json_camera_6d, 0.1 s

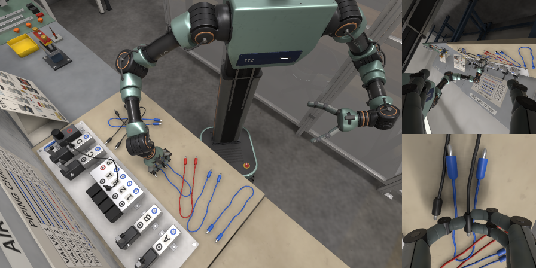R -171 137 990, 22 42 88, 63 -75 20, 7, tips 0 -13 129, 12 11 131, -12 11 130. L 448 -48 872, -94 6 34, 0 99 -16, 126, tips 0 75 145, 12 -74 147, -12 -74 147. Base. Camera 1780, 2 -51 -86
{"right": {"position": [-0.171, 0.137, 0.990], "rotation": [-0.740, -0.513, 0.434, 0.635, -0.746, 0.200], "gripper": 0.007, "thumb": [0.000, -0.013, 0.129], "index": [0.012, 0.011, 0.131], "middle": [-0.012, 0.011, 0.130]}, "left": {"position": [0.448, -0.048, 0.872], "rotation": [0.349, 0.151, 0.925, -0.001, 0.987, -0.161], "gripper": 0.126, "thumb": [0.000, 0.075, 0.145], "index": [0.012, -0.074, 0.147], "middle": [-0.012, -0.074, 0.147]}, "base": [0.000, 0.000, 0.000]}

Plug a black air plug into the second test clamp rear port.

{"right": {"position": [-0.185, 0.106, 0.984], "rotation": [-0.709, -0.493, 0.504, 0.574, -0.819, 0.006], "gripper": 0.000, "thumb": [0.000, 0.004, 0.117], "index": [0.012, -0.004, 0.122], "middle": [-0.012, -0.005, 0.121]}, "left": {"position": [0.448, -0.048, 0.872], "rotation": [0.349, 0.152, 0.925, -0.001, 0.987, -0.161], "gripper": 0.126, "thumb": [0.000, 0.075, 0.145], "index": [0.012, -0.074, 0.147], "middle": [-0.012, -0.074, 0.147]}, "base": [0.000, 0.000, 0.000]}
